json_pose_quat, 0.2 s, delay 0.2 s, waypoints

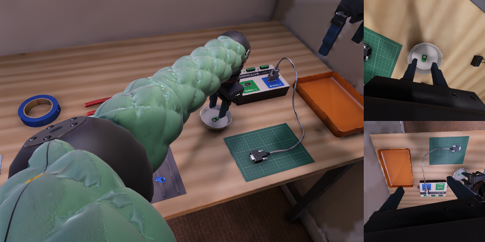R 675 -453 287, 0 0 -100, 0 100 0, 110. L 799 -224 52, 1 0 -100, 100 6 1, 36. Camera 399 159 622, 54 -35 -76, -49 -87 5
{"right": {"position": [0.675, -0.453, 0.287], "rotation": [0.001, 0.000, -1.000, -0.001], "gripper": 0.110}, "left": {"position": [0.799, -0.224, 0.052], "rotation": [0.001, 0.686, 0.727, 0.003], "gripper": 0.036}}

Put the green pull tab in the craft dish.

{"right": {"rotation": [0.000, 0.000, -1.000, 0.000]}, "left": {"position": [0.798, -0.226, 0.087], "rotation": [0.004, 0.687, 0.727, 0.002]}}
